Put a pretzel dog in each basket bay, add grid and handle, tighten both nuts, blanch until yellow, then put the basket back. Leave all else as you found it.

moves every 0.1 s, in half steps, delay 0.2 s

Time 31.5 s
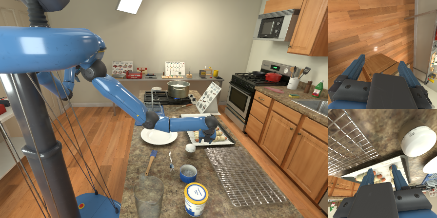C524 R569649469508587549401500516050e484598442 L311591626498584553533450580094e314602543

R485476598502500497500
R486476601502498497500
R484476600502498497500
R485474598
R485476598502500497500
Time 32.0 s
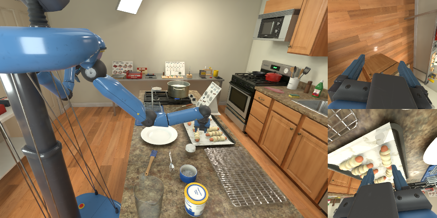C524 R565643494510586550401503515050e481601452 L311591626498585553533450580094e314602543

R487476599501498496500
R485476598
R487476592502500497500
R489482570
R493490543
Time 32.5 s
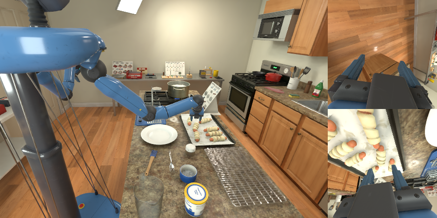C524 R562637522512585551401506514050e480599465 L311591626498585553533450580094e314602543

R497494519
hold
R501498498
hold
hold
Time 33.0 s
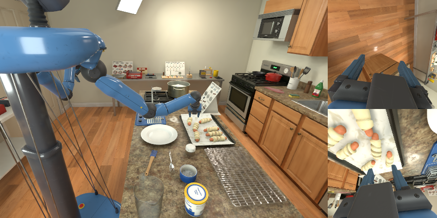C524 R560635530513585551401507514050e480597470 L311591626498585553533450580094e314602543

B503501500
B509503500
B515505499
B520506499
B525507499
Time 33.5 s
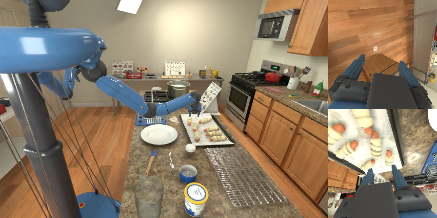C524 R560634532513585552401507514050e480597471 L311590628498584554533450580094e315602545

B529509499
B530510499
B530509499
B529508499
B527508499
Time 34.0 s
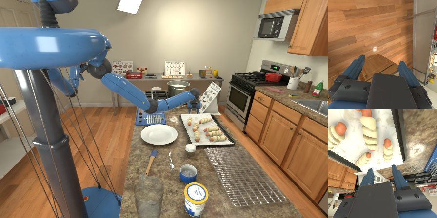C524 R562635548513585551401507515050e481597486 L312591645498585553533450580094e316602560

B523508499
B518506499
B513504500
B507502500
hold
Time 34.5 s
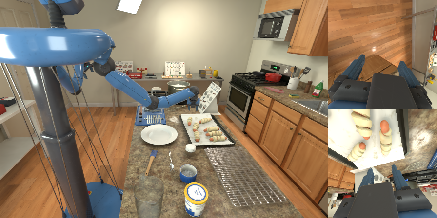C524 R563635561513585551401507515050e482597500 L314591659498585553533450580094e317602574

hold
hold
hold
hold
hold
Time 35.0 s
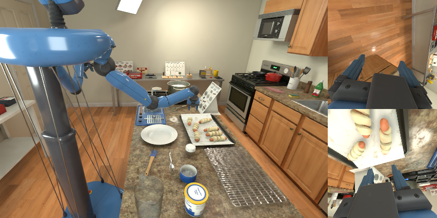C524 R563635561514585551401507515050e482597501 L314590659498584554533450580094e317602576

hold
hold
hold
R495512497499502502500
R492528497499506504500
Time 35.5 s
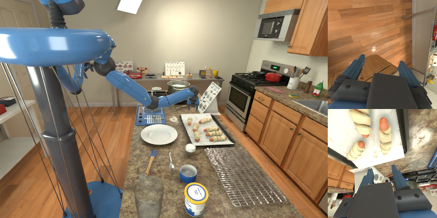C524 R563635561513585551401507515050e482597501 L314591659498585553533450580094e317602576

R485550497498508506500
R482564495497510508500
R483556493497510508500
R489534495499508504500
R495518497
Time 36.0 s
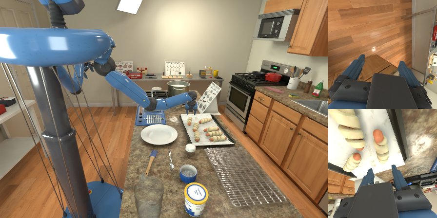C524 R560647560512586549402501522050e479600501 L314591659498585553533450580094e317602576

hold
R500498500
hold
hold
hold
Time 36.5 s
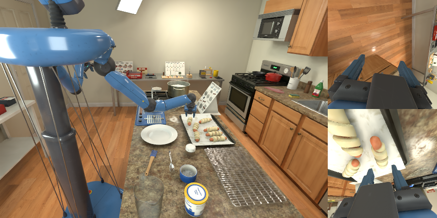C524 R559650560512587549403500524050e478602500 L314591659498585553533450580094e317602576

R501508498
R501520498
R501532498
R500540500500498500500
R502540501
R501534498
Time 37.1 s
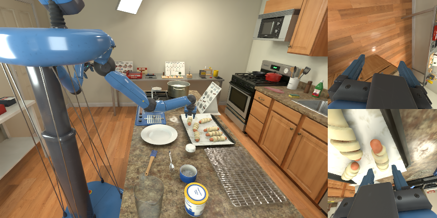C524 R559654560512587549403500524050e478601500 L314591659498585553533450580094e317602576

R499526497
R498520499
R500510500
hold
hold
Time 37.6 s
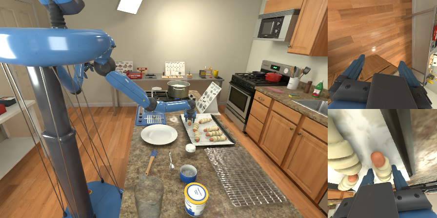C524 R559663560512587549403500523050e479600501 L314591659498585553533450580094e317602576

R500500500500500500497
R500500500500500500496
hold
R500498500500500500509
R500498500500500500497
hold
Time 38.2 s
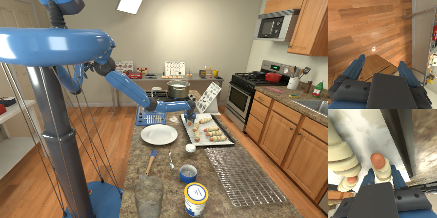C524 R559664560512587549403500523047e479600501 L314591659498585553533450580094e317602576

hold
R498500499500500500497
hold
R500500500500500500497
hold
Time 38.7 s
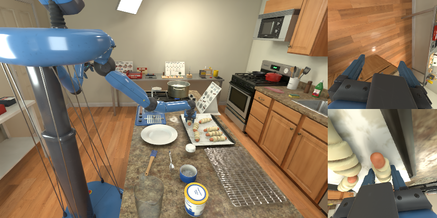C524 R559664560512587549403500523044e479600501 L314591659498585553533450580094e317602576

R500498500500500500497
R500498500500500500497
hold
hold
R500500500500500500497
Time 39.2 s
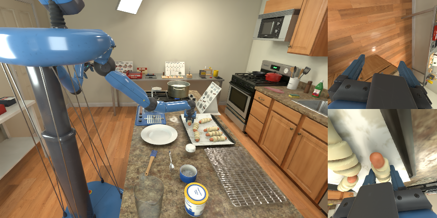C524 R559664560512587549403500523043e479600501 L314591659498585553533450580094e317602576

hold
hold
hold
R499498497500500500497
hold
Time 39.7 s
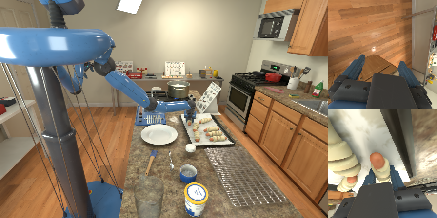C524 R559664560512587548403500523041e479600501 L314591659498585553533450580094e317602576

R500500500
hold
R500500500
R500500500500500500497
hold
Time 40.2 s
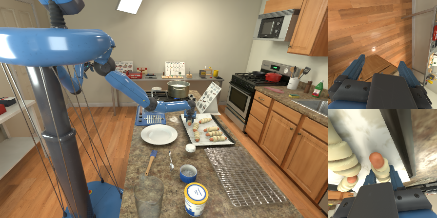C524 R559664560512587548403500523038e479600501 L314591659498585553533450580094e317602576

hold
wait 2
R501500498500500500497
R501500498500500500496
hold
R500500500
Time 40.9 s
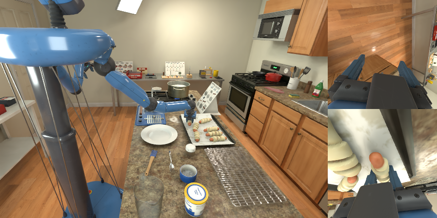C524 R559664560511587549403500523034e479600501 L314591659498585553533450580094e317602576

R500492500
R500476500
R498456503499496497500
R491438511499486494500
R478436522497468491500
R466450537495446482500
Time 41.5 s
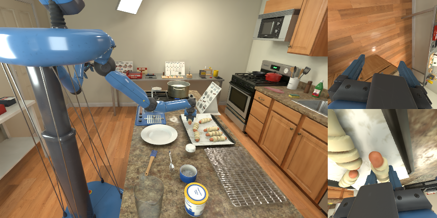C524 R559658560512587548402501522033e478601501 L314591659498585553534450580094e317602576

R455464549494430477500
R450470553495424475500
R448470549497422476500
R447470547498422477500
R446468545501422477500
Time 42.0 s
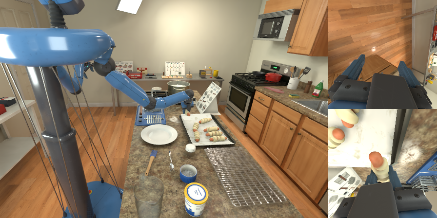C524 R549646571502588548406518470033e477600506 L314591659498585553533450580094e317602576

R443468542502422475500
R443468539504422476500
R444470537504422476500
R444472537504422476500
R443472534506422477500
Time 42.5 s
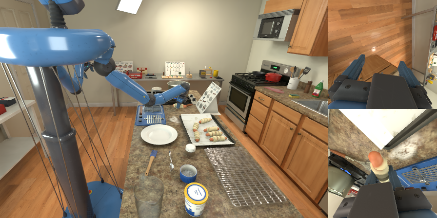C524 R534637583487589544459535416033e475597513 L314591659498585553533450580094e317602576

R446474531506422477500
R448476530504422476500
R447476532504422476500
R448478530504422476500
R448478530504422476500
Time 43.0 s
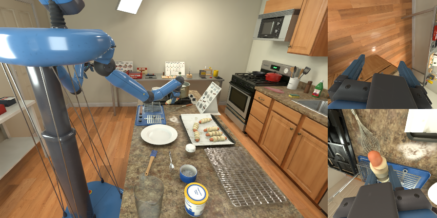C524 R519630593479592534536540415033e472595522 L314591659498585553533450580094e317602576

R451480530502422475500
R454482529501422474500
R456484530499424473500
R458484534496424471500
R459484535492424468500
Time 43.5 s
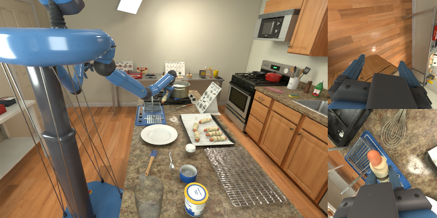C524 R505625601481596520591525467033e466591531 L314591659498585553533450580094e317602576

R459486535489426469500
R459490535489426469500
R455498535488426468500
R450506536485426468500
R445514535484426470500
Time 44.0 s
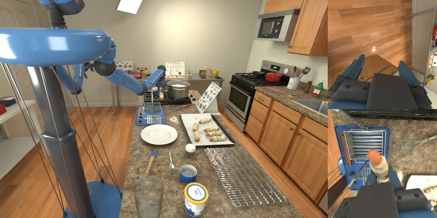C524 R493622612501600505593497537033e456587542 L314591659498585553533450580094e317602576

R443524534481426471497
R438536531479428469496
R435546529481428471509
R436552524482432473500
R439550519483438474497
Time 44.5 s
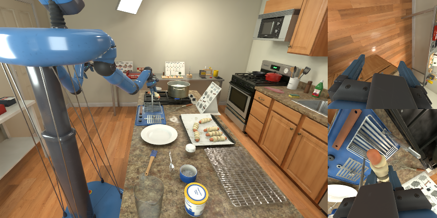C524 R478627622530595499542488590033e440589547 L314591659498585553533450580094e317602576

R451540513486452478500
R467528507490468486500
R482514505496482492500
R494506501
hold
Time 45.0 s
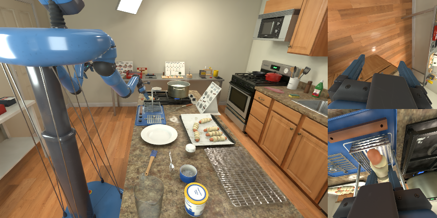C524 R464639627549587505491499600030e427595544 L314591659498585553533450580094e317602576

hold
hold
hold
hold
R509506501
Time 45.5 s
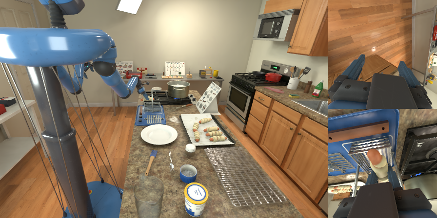C524 R463640627550587506488500599030e427596544 L314591659498585553533450580094e317602576

R522516503
R535528504
R542538506
R535538504
R525534502
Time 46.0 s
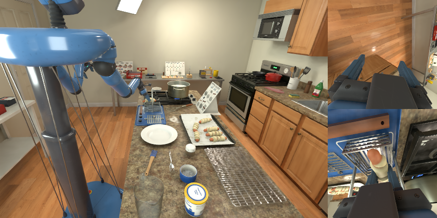C524 R469645628550587506488500599029e429595545 L314591659498585553533450580094e317602576

R513528502
R506522499
R503512499
R501502498
hold
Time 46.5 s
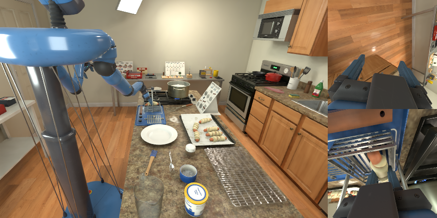C524 R474654628550587506488500599029e432592547 L314591659498585553533450580094e317602576

hold
R501500498500500500507
R499500497
R499498497
R499498497500500500511
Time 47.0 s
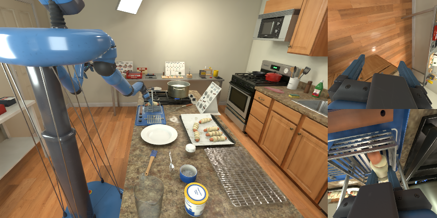C524 R474654628550587506488500599029e432592546 L314591659498585553533450580094e317602576

hold
R499496497
R501482498
R499468497499502502511
R500460493499506509500
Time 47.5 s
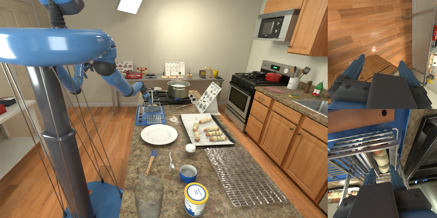C524 R474653628550587506488500599040e432593546 L314591659498585553533450580094e317602576

R500462486497514519500
R497484469493526536500
R498502463493536550500
R518498476504548548500
R542484494516560537500
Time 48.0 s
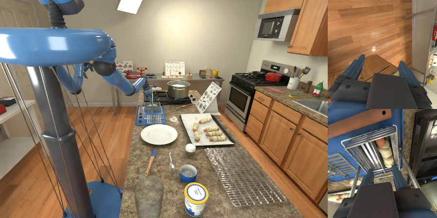C524 R473646623531595497503502600051e436591546 L314591659498585553533450580094e317602576

R569472512526566522500
R589464526535568509500
R598458529538564501500
R600456526538562497500
R601452524538560494500
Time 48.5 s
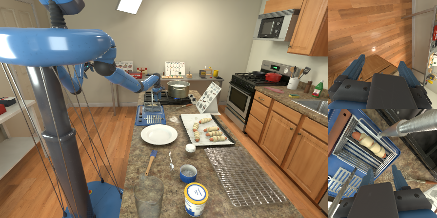C524 R491640625508599511558487580051e451585546 L314591659498585553533450580094e317602576

R602450517538558494500
R602448506538562497500
R603452494538564501500
R603454482537568506500
R599458470538570508500
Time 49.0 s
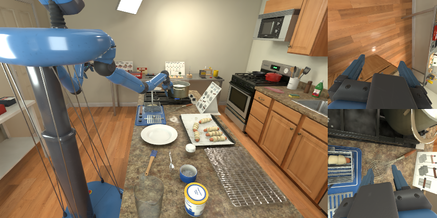C524 R519626629526590536590464525051e461585541 L314591659498585553533450580094e317602576

R592466460535572512500
R587474452533572515500
R580480445534572518500
R574484439534572518500
R567492432533572519500
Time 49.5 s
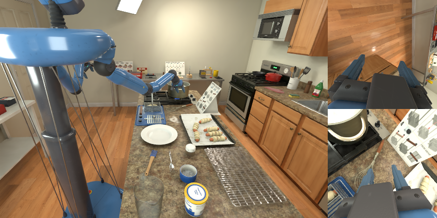C524 R545617618544580541585479451051e469585535 L314591659498585553533450580094e317602576

R562496428533572519500
R554502426532572521500
R549508422532572521500
R546512420532574521500
R542514420532572521500
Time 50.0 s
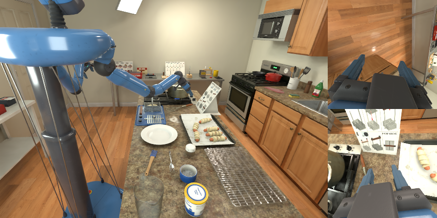C524 R563616599554578531533515407051e474588528 L314591659498585553533450580094e317602576

R537518416534570521500
R532526416536570522500
R526532414535570523500
R522536413535570526500
R514544413536568529500
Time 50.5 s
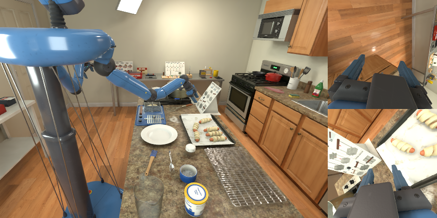C524 R573622576555581519462544419051e478591519 L314591659498585553533450580094e317602576

R508552416539564531500
R500556421540562534500
R492558422539560538500
R483558428543554541500
R474558435545550544500
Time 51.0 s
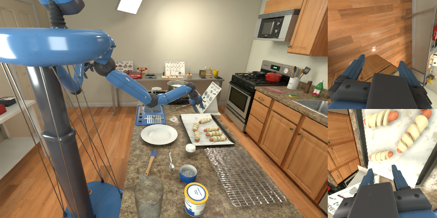C524 R575635552540589520413544477051e481596507 L314591659498585553533450580094e317602576

R470550444543544543500
R472538455538536537500
R479524469528526526500
R488512482518516517500
R494504491507508507500
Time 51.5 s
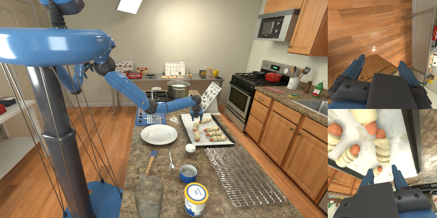C524 R568649537519588543404507528051e480602493 L314591659498585553533450580094e317602576

hold
hold
hold
R500510500500498500500
R500522500
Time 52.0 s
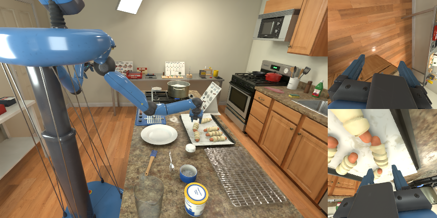C524 R567650535517587547406500534051e479603490 L314591659498585553533450580094e317602576

R500532500
R500540500500498500500
R500540500
R501534498
R499526497
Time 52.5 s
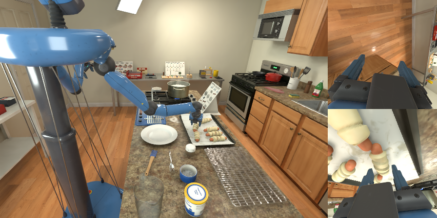C524 R567658536516587547405500532051e480602490 L314591659498585553533450580094e317602576

R498518499
R498510499
R500504500
hold
hold
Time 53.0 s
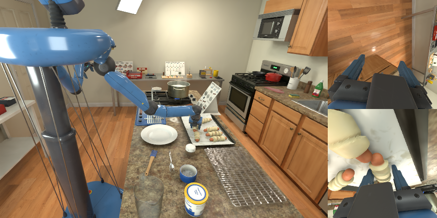C524 R567664535516587547405500532051e480602490 L314591659498585553533450580094e317602576

R500498500500500500497
hold
hold
hold
R500500500500500500497
hold
